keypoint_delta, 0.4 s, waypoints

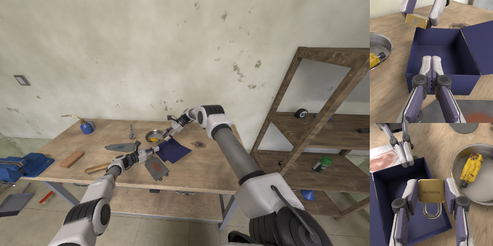R -128 561 634, -72 64 -27, -38 -5 92, 37. L -184 605 560, 75 18 64, 65 -1 -76, 0. Camera 675, 0 58 82, 100 0 0

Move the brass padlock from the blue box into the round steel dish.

R479512491443473594497474585 L500503500500501499500501499
